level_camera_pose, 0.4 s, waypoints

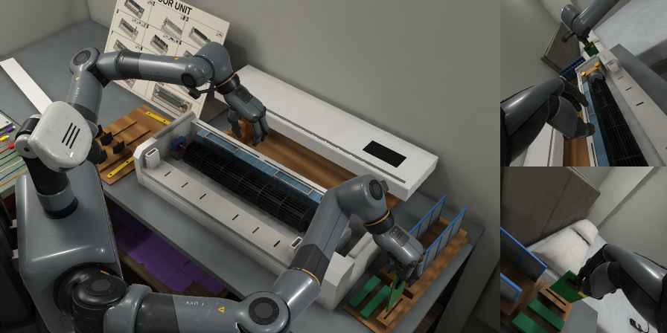R 340 995 696, 7 99 -9, 79 -11 -61, 0, tips 17 38 123, 24 53 125, 6 53 124, -13 41 57. L -6 910 1059, 3 100 1, -87 2 49, 35, tips 17 -21 124, 26 -73 125, 6 -73 124, -13 -41 66. Base. Camera 1165, 0 69 72, 100 0 0
R585749424507599491579489439000t500500500i500500500m500500500r500500500 L498728515503600501413502549035t500500500i500500500m500500500r500500500 B500500500

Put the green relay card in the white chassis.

R584732427508599492591489461000t502514495i499491497m500494497 L498728515503600501413502549036t501500499m500499500
